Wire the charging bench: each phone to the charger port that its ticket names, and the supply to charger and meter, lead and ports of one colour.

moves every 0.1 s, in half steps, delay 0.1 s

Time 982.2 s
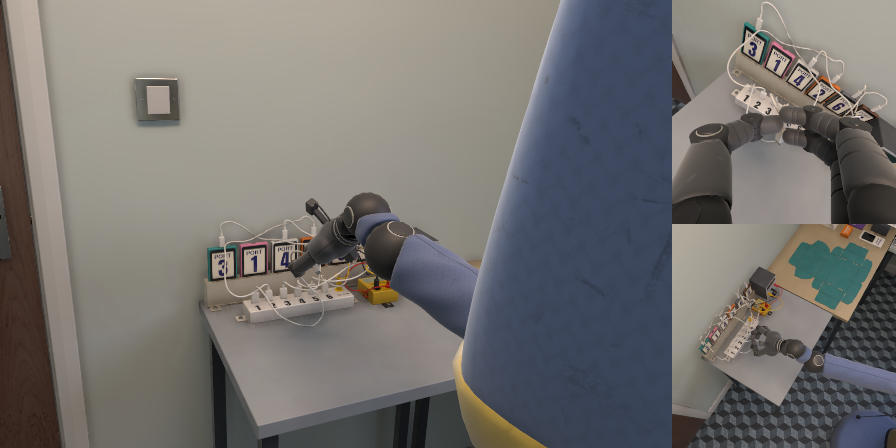C518 R491599524460554574568463563000t500487661i515504658m485509660e596594376

R437482532513486522500
R441484542511486522500e479494532
R449488553509486523500e480490548
R451494559506486523500
R455496564502486523500
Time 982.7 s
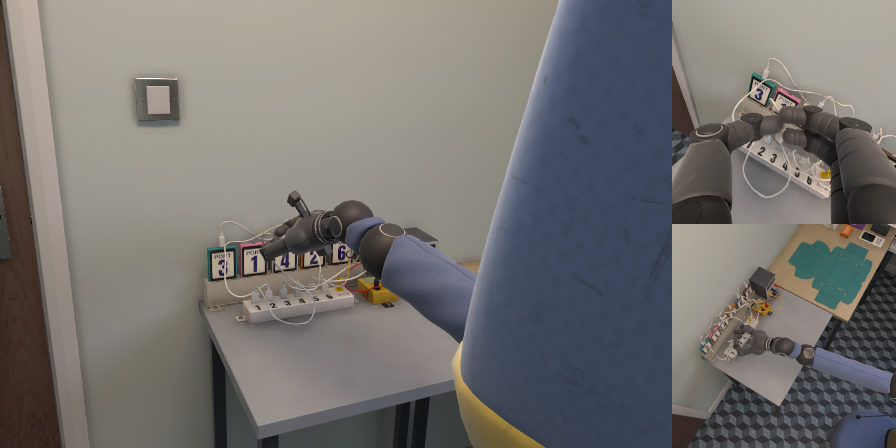C518 R474596538442536573567472568000t500487661i515503658m485509660e589592384

R459496566499488523500
R463498568498488521500
R465498569497490520500
R469498564494492516500
R473498556492492513500
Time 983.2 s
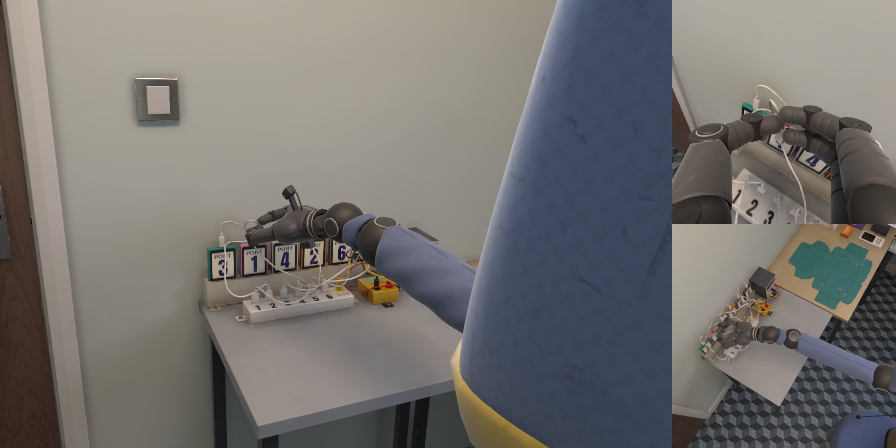C518 R464595556431527567565485574000t500487661i515503658m485509660e580586400

R480500544494494509500
R486500532
R490502517500498503500
R494500509
R498500501501500502500
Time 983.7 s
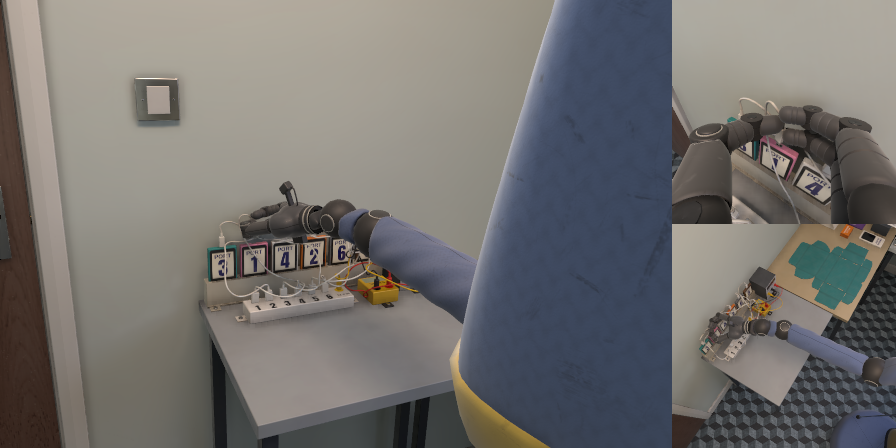C518 R461596563428526564564489576000t500487661i515503658m485509660e576582409

hold
hold
hold
hold
R499498498502490499500
R499500498503480498500
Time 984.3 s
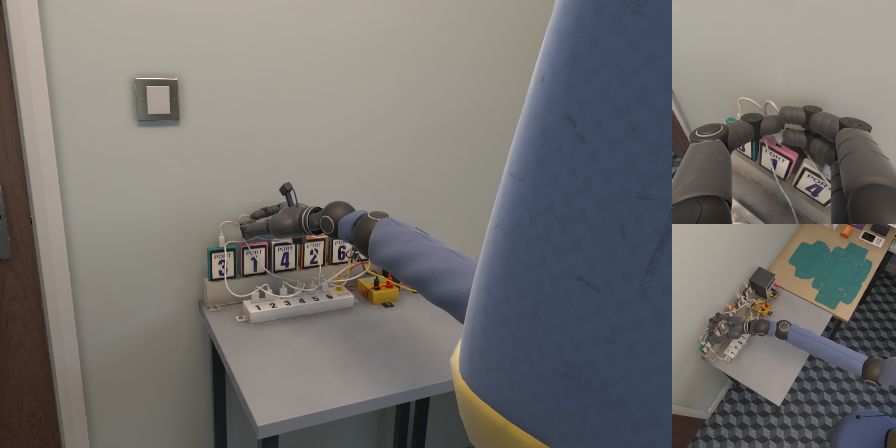C518 R461597563425525562561488579000t500487661i515503658m485509660e577582410

R501500502506474498500
R500500500506472498500
R501498502506472498500
R498498501505472497500
R497498500505472497500
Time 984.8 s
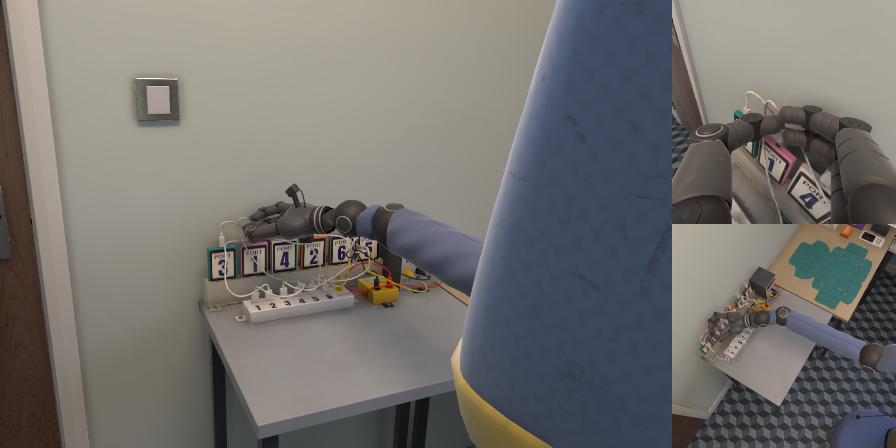C518 R461598563415524546543484589000t500487661i515503658m485509660e584576424

R498496501503474498500
R502498499502482499500
hold
hold
hold
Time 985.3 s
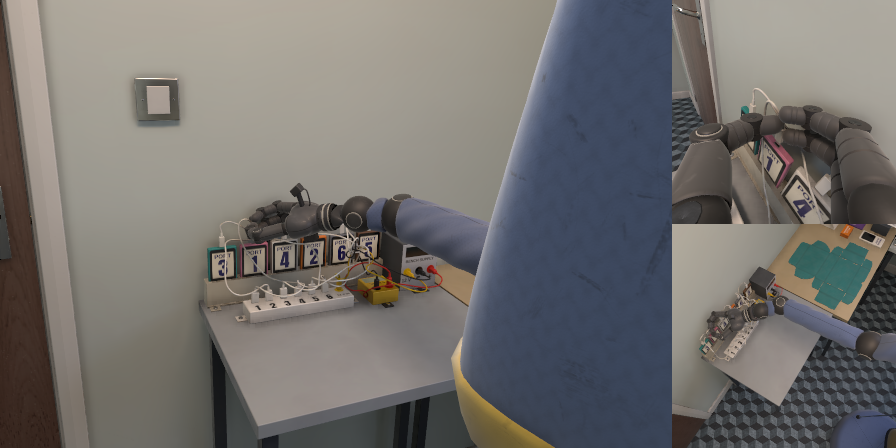C518 R461598563410524536532482593000t500487661i515503658m485509660e586572433

hold
R497498500
R496500498
R496500498
R498500497
R498500497
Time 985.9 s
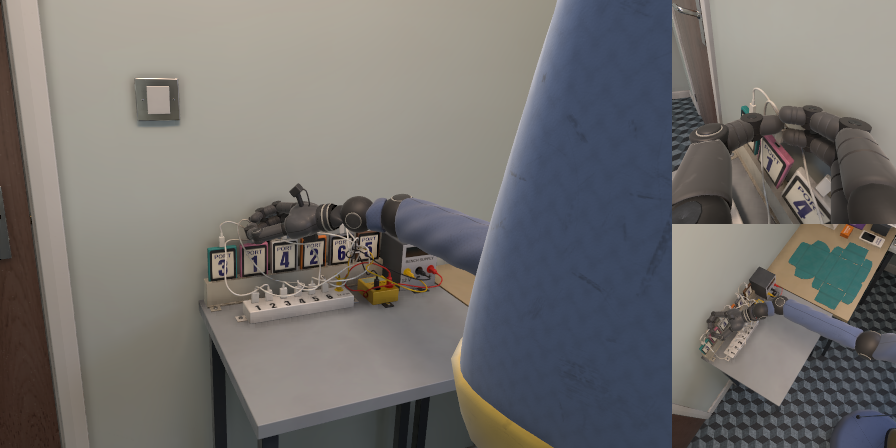C518 R460598563410525536532482593000t500487661i515503658m485509660e586571433

R498502497
R500496497500500500500
R500494497
hold
hold
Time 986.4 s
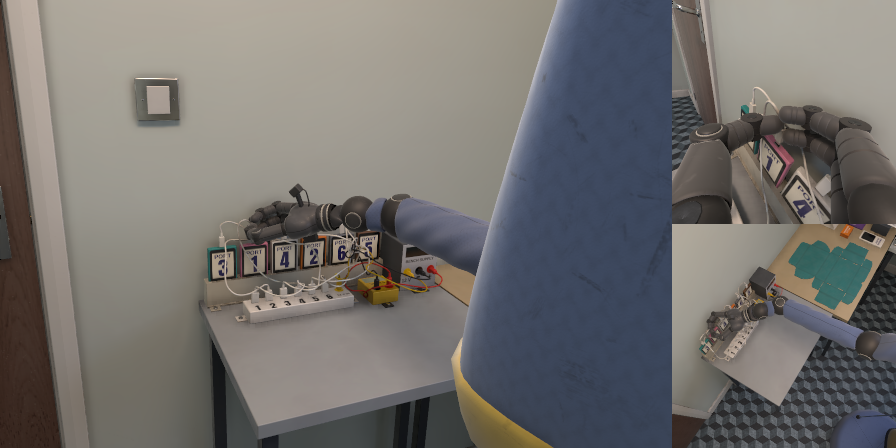C518 R460598563410525536532481593000t500487661i515503658m485509660e586572433

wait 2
R498496497
R496498498502498499500
R495500496502498496500
R496500498502498496500
R498498497502498496500
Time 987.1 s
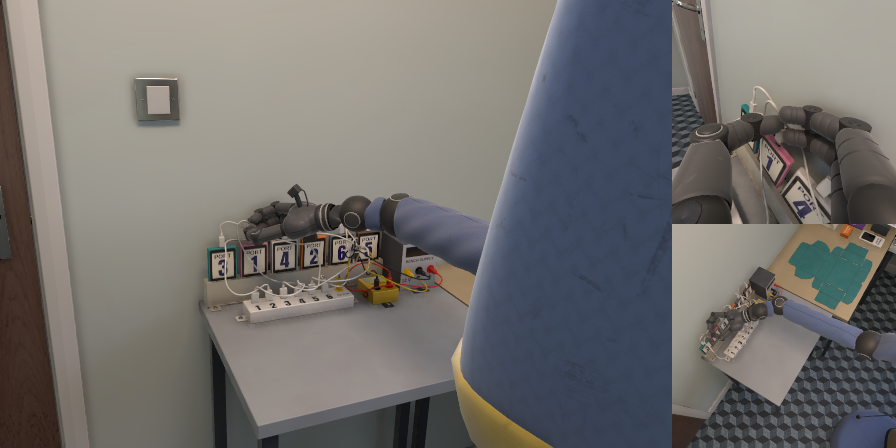C518 R460599563411527536531479593000t500487661i515503658m485509660e586571433

R498498497
R498500497
R498500497500500500500
R498500497
hold
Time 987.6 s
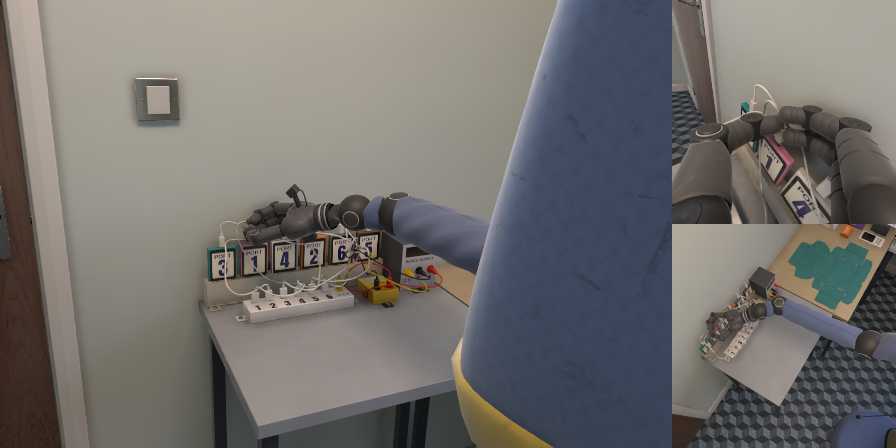C518 R459599563411528537531478592000t500487661i515503658m485509660e586571433

hold
hold
R499500496
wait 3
R500502497
hold
R500502497
hold
R500502497
hold
R500502497
hold
hold
R500504497
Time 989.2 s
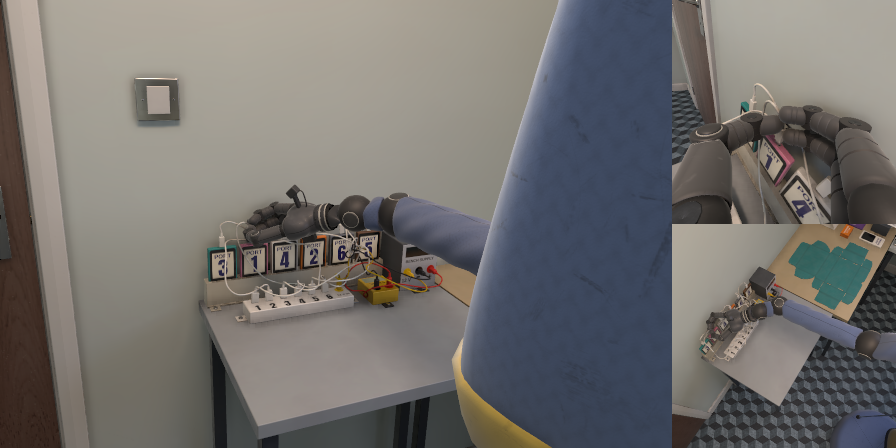C518 R460600563411528537531478592000t500487661i515503658m485509660e586571433

R500506497
R502508496
hold
R500508497
R500508497
hold
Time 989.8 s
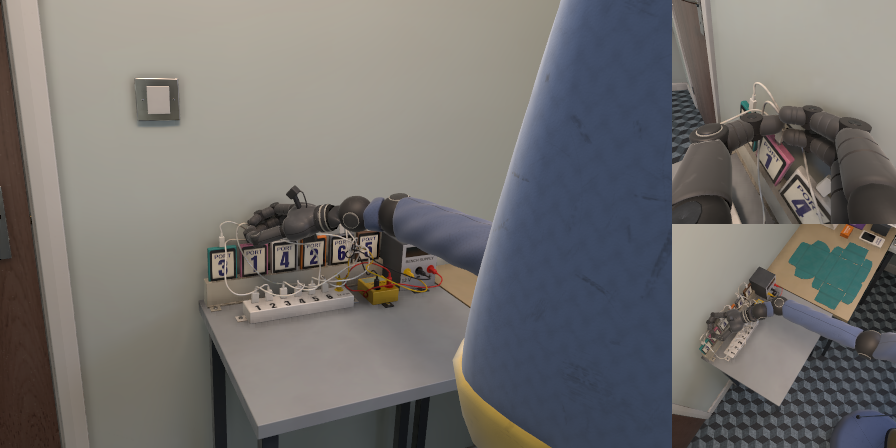C518 R460600563411528537531478592000t500487661i515503658m485509660e586571434

hold
hold
hold
hold
hold
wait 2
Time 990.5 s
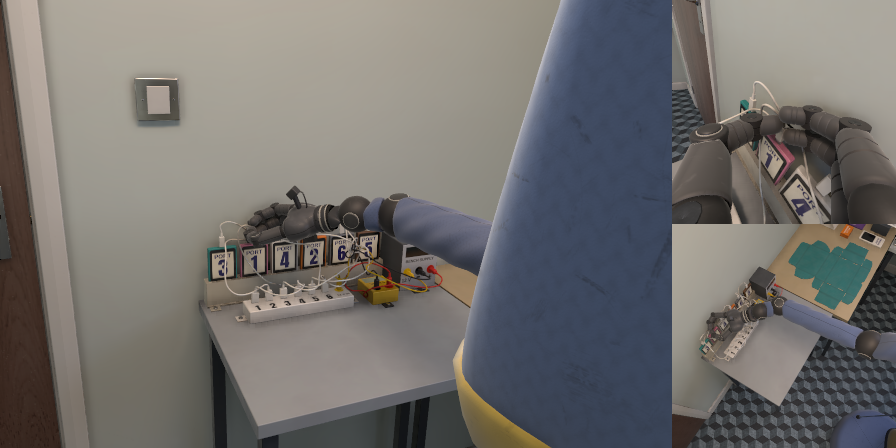C518 R460600563411528537531478592000t500487661i515503658m485510660e586571434

R499504496
R499502496
hold
R499500496
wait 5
R499498496
R499494496
R499492496
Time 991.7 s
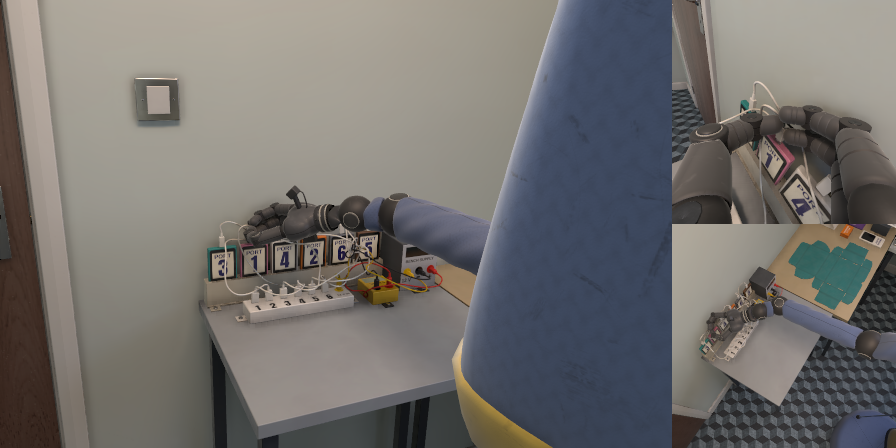C518 R460600563411528536531478592000t500487661i515503658m485510660e586571434

R498492497
hold
R500494497
hold
hold
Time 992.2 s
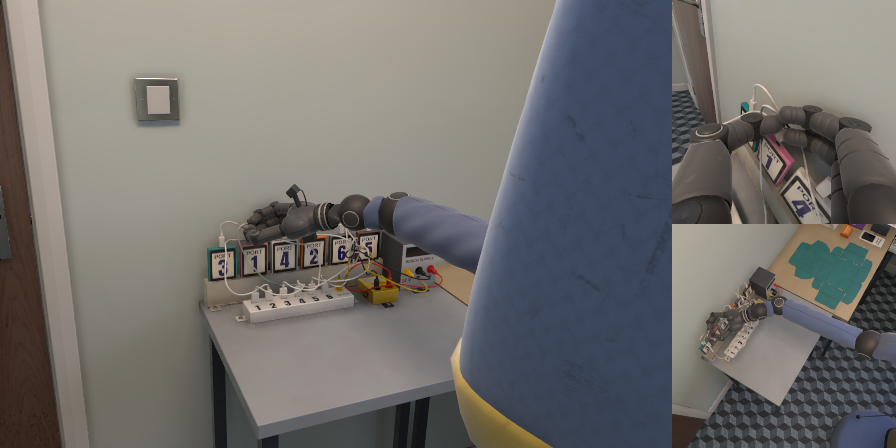C518 R460599563411528536531478593000t500487661i515503658m485510660e586571433

hold
R499496498502498499500
R498496497502498496500
R499498496502498496500
R499498496502498496500
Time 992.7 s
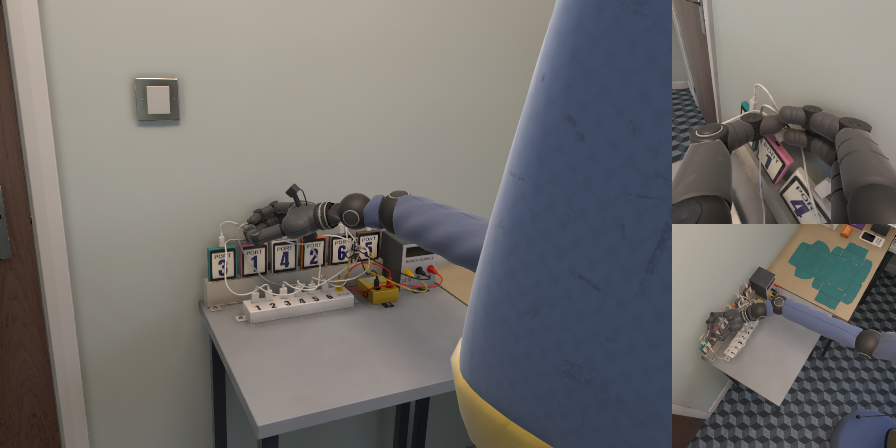C518 R459600563411529536530477593000t500487661i515503658m485510660e586571434

R500498497502498496500
hold
R500498497
hold
R500498497
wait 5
R499498496
R499500496
hold
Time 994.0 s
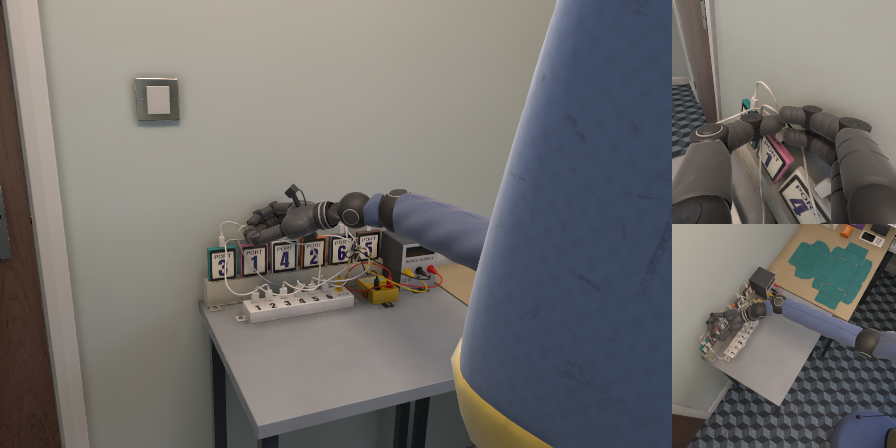C518 R460600563411530535528476593000t500487661i515503658m485510660e587570435

R501498494
hold
R499500496
hold
hold
hold
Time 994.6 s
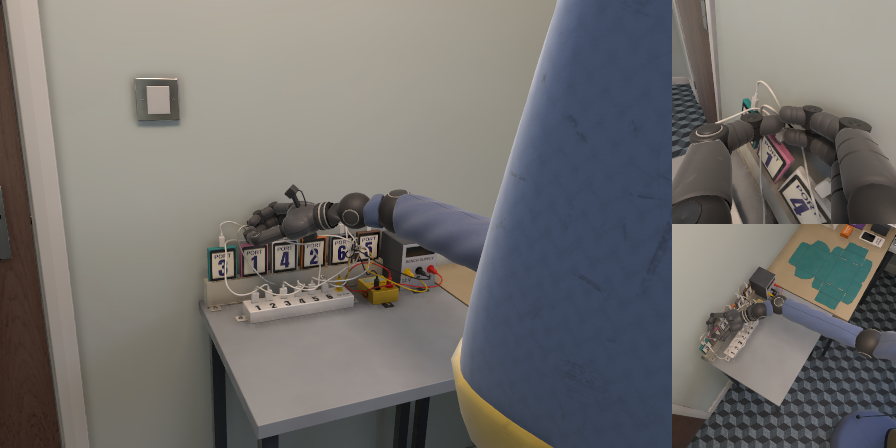C518 R460600563411530535528475593000t500487661i515503658m485510660e587571435

hold
R499500496500502500500
R499502496500506500500
R500504493500508500500
R499504491500508500500
R500506493500502500500
R499506496500492500500
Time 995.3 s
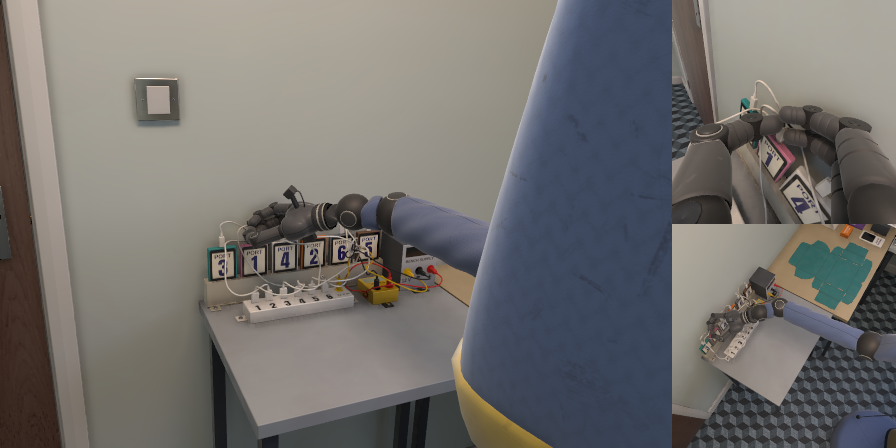C518 R459600562413531540533475591000t500488661i515503658m485511660e586573431

R502506499498488501500
R502506499498488501500
hold
R502504496500504500500
R499504496500508500500
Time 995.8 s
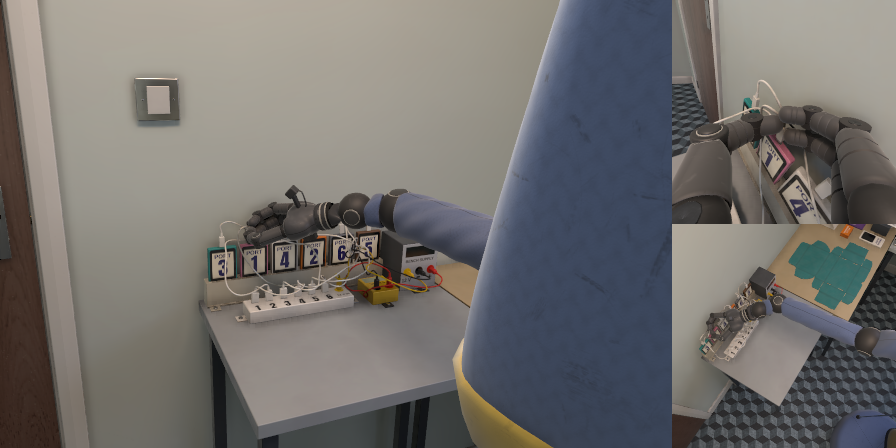C518 R459601563411530534527475593000t500488661i515503658m485510660e587570435

hold
hold
R502504496
hold
hold
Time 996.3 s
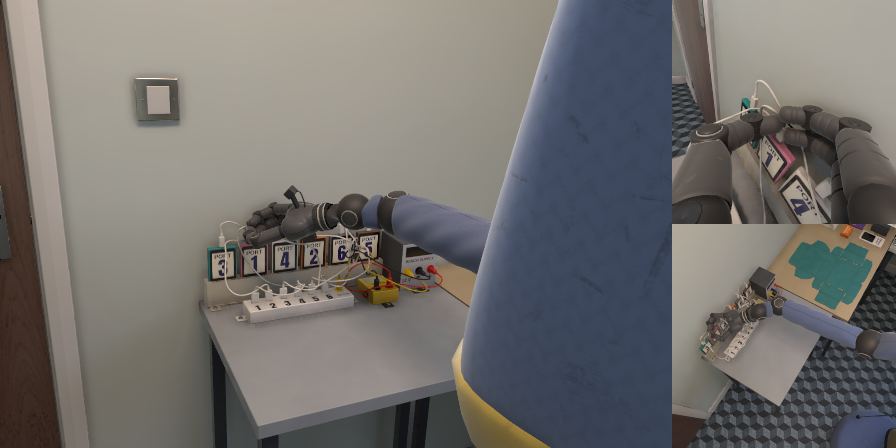C518 R459601563412530536530475592000t500488661i515503658m485510660e586571434

R502508496
R502510496
R501512494500502500500
R501514494499504498500
R501514494
R501514494498498501500
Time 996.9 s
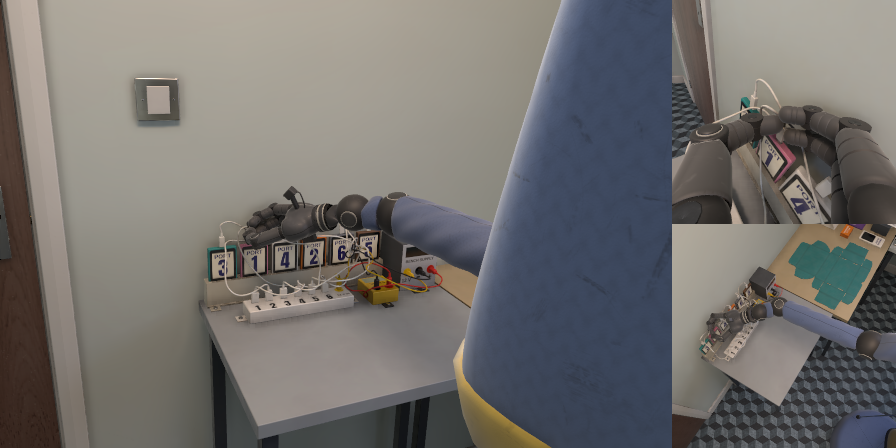C518 R459601563413531538531475592000t500488661i515503658m485511660e586572433

R502514496498496501500
R502514496498494501500
hold
R501512494498500501500
R501512494498504501500
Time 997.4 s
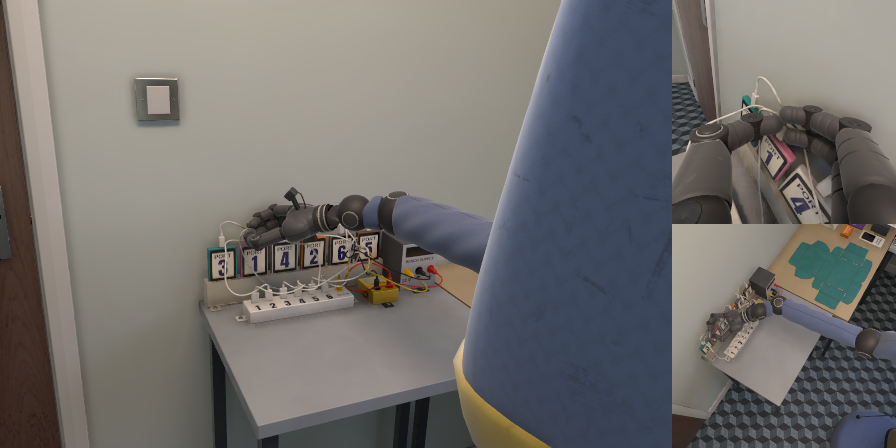C518 R459602563412531536529475592000t500488661i515503658m485511660e586570435

hold
hold
hold
hold
hold
hold
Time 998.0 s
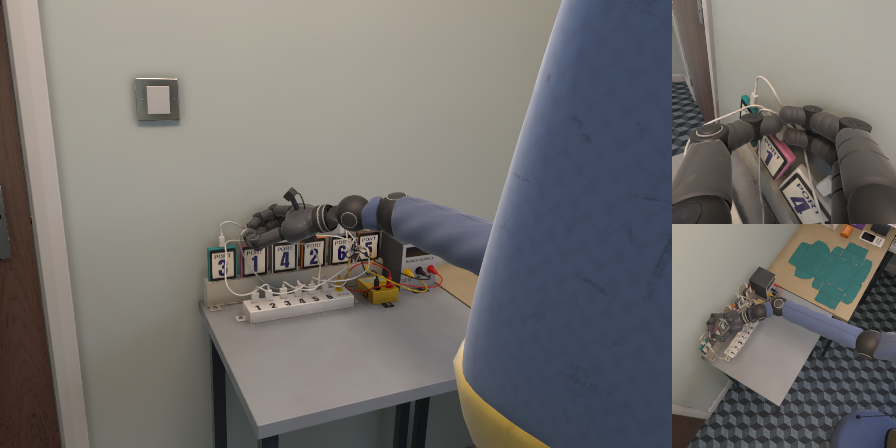C518 R460602563412531537530474592000t500488661i515503658m485511660e586571434

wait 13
R501512494498500501500t500515489i500495496m500486493
R503514493500500497500t500518487i500492495m500483492
R503516493501500494500
R504518495503500493500
R505518494501500494500t500519487
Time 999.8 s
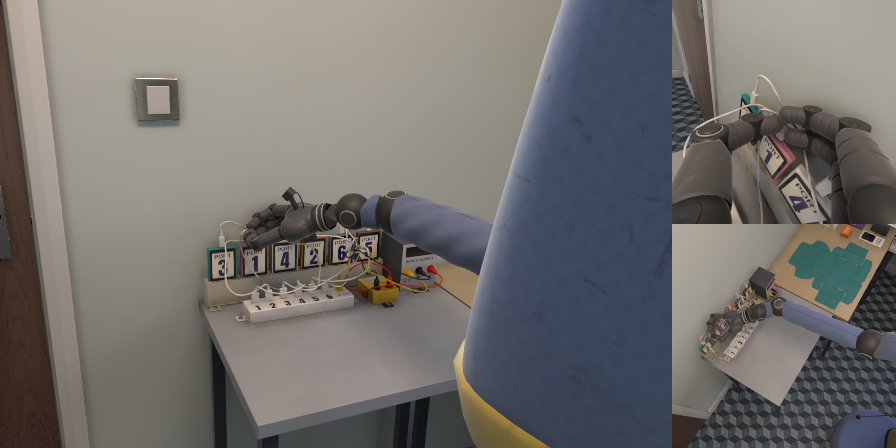C518 R459602563414534538529471591000t500488661i515503658m485511661e587571434

R505518494t500519486
R505518497499500498500i500492495
R505520497
hold
hold
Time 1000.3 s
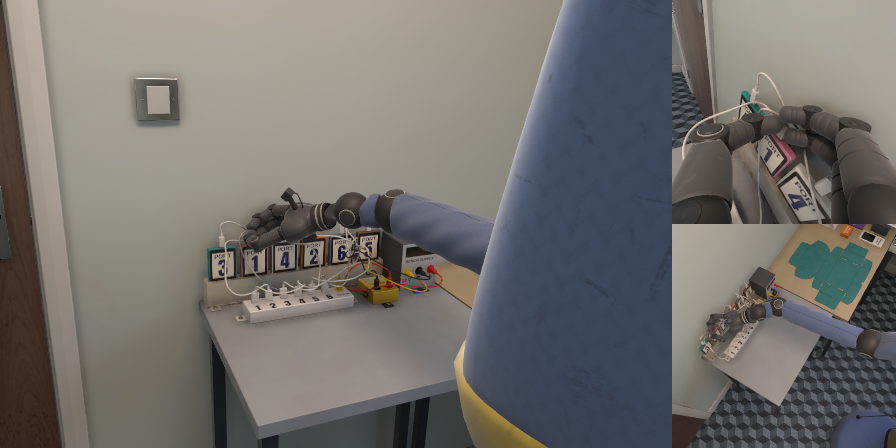C518 R460602563414535538528471591000t500488661i515503658m485511661e587571434

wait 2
R504512495t500518487
R503508493t500510491i500499498m500491495
R503506493t500497497i500510501m500502498
R503504493t500491497i500516502m500509499
R507498493t500490498i500517503m500510500
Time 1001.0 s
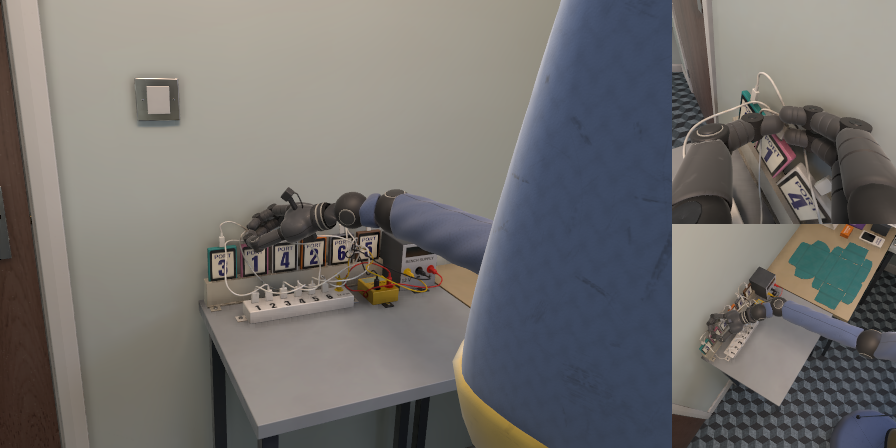C518 R460603563414535538528471591003t500486659i515509658m485514660e587571434

R513488491t500491500i500515503m500509500
R524476488t500497500i500511502
R533462484
R539454479i500499500m500499500
R541456478i500496500m500498500
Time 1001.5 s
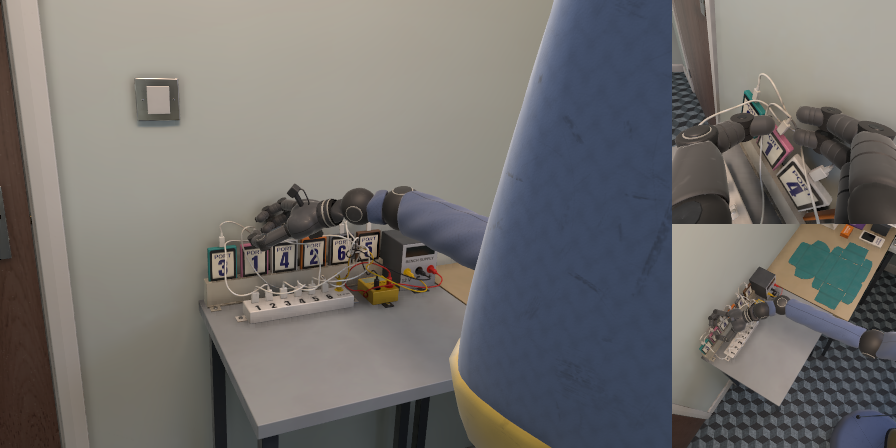C518 R465598561414535538529471591023t500478658i515525661m485523660e593574431

R526472484
R510488493
Rm500499500
hold
hold
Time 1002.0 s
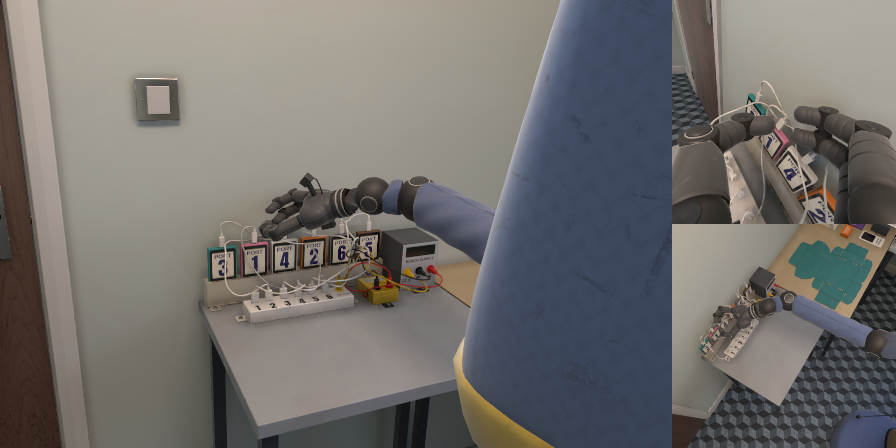C518 R470593558414535538528471591020t500478658i515521660m485520660e596575429

hold
hold
hold
R507494493t500494500i500505500m500505500
R516490488
R534486476m500505500
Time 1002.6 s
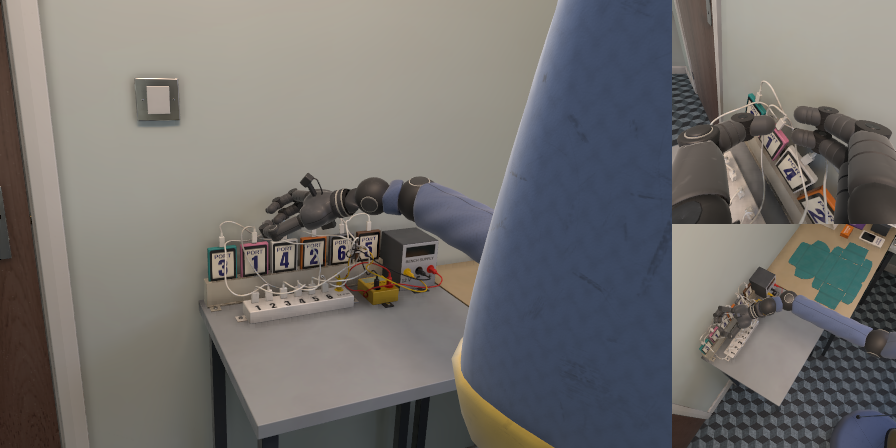C518 R471593557414535538528471591027t500474658i515524660m485523660e598575428

R552480463
R572478446
R583474434
R593474424
R594474421
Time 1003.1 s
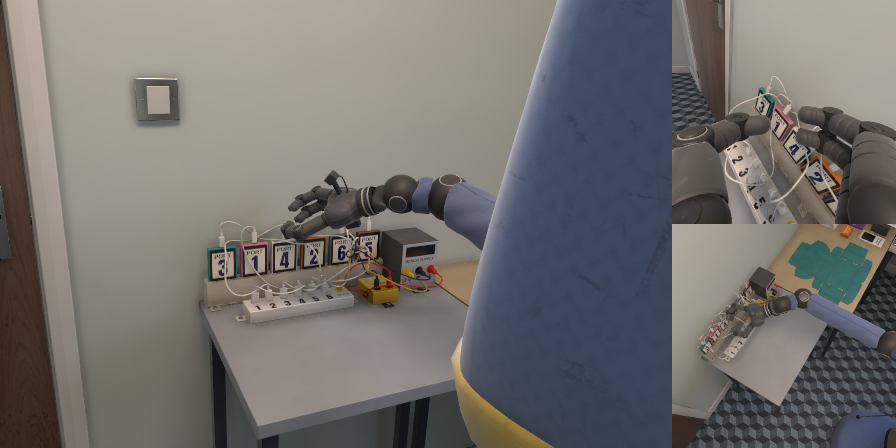C518 R487588545415535538529471591031t500472658i515525660m485526660e614582416

R587476426
R572480436
R552486453
R534490468
R516494484
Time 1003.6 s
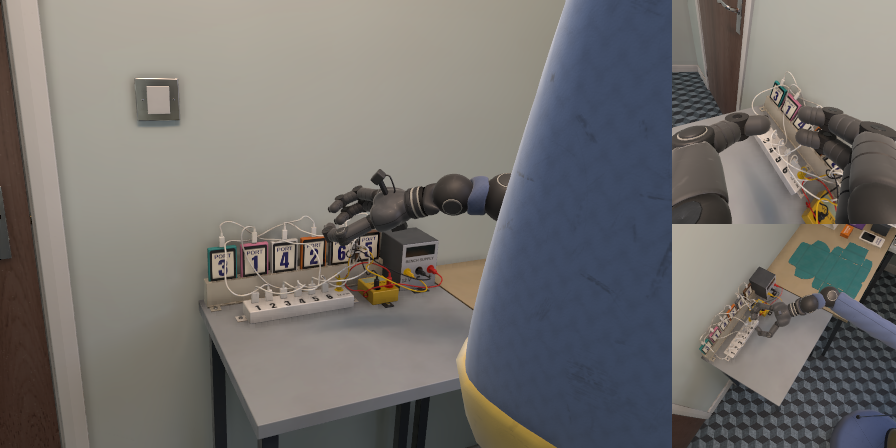C518 R506584530415535538529471591031t500472658i515525660m485526660e630585403

hold
hold
hold
hold
hold
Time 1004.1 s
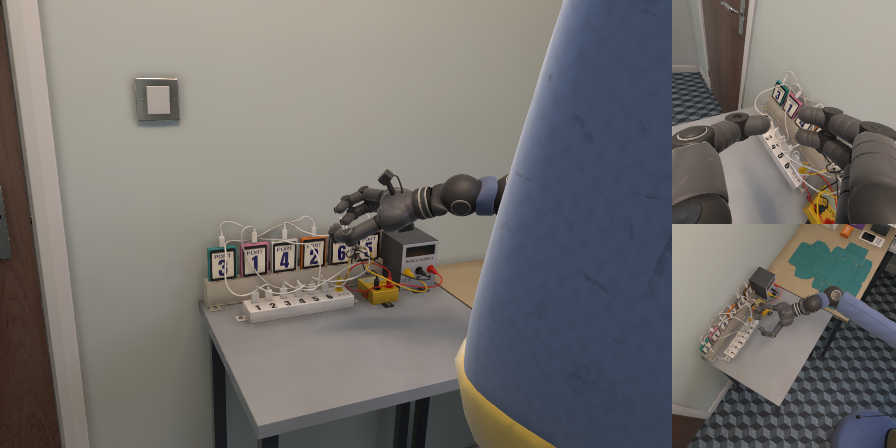C518 R507583529414535538528471591031t500472658i515525660m485526660e630585403

hold
hold
hold
hold
hold
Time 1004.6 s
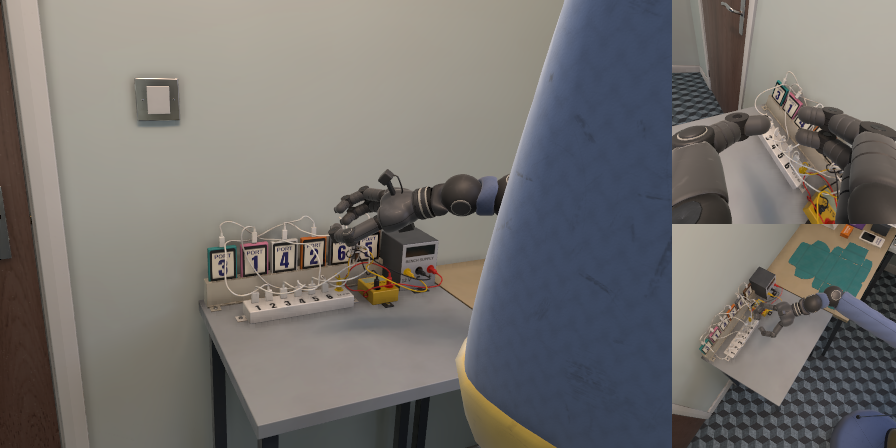C518 R507583529414535538528471591031t500472658i515525660m485526660e630585403

done
